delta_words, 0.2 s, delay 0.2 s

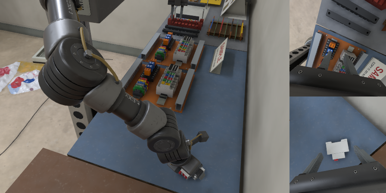R 147 662 418, 36 88 31, 66 0 -75, 98. L 191 540 1334, -1 100 0, 99 0 -16, 39. Base. Camera 712, 0 66 75, 100 -1 0

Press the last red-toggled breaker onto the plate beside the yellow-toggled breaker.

R right 3 down 7 away 3 cw 1 L right 0 B500500500
